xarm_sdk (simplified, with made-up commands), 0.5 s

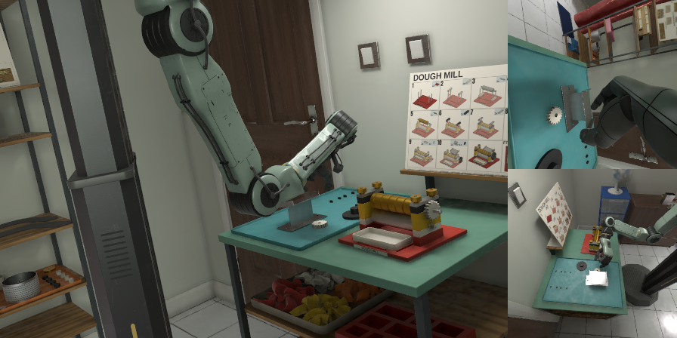R 429 405 892, 29 53 -80, -86 51 2, 31, tips 19 21 148, 20 91 150, 8 52 90, -14 49 80. Base. Camera -1 -1158 1300, 16 97 -20, 97 -19 -16
arm.set_servo_cartesian([429.3, 404.6, 892.0, 178.5, 36.9, -121.5])
arm.set_gripper_position(229)
arm.move_thumb(19.4, 21.4, 148.4)
arm.move_index(19.9, 90.8, 149.6)
arm.move_middle(8.0, 52.4, 89.7)
arm.move_ring(-13.6, 48.6, 80.1)
base.move(0.0, 0.0, 0.0)

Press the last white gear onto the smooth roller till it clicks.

arm.set_servo_cartesian([427.4, 407.3, 821.2, 178.9, 37.9, -120.6])
arm.move_thumb(19.4, 21.3, 148.4)
arm.move_middle(8.0, 52.4, 89.9)
arm.move_ring(-13.6, 48.6, 80.2)
base.move(0.1, 0.0, 0.0)
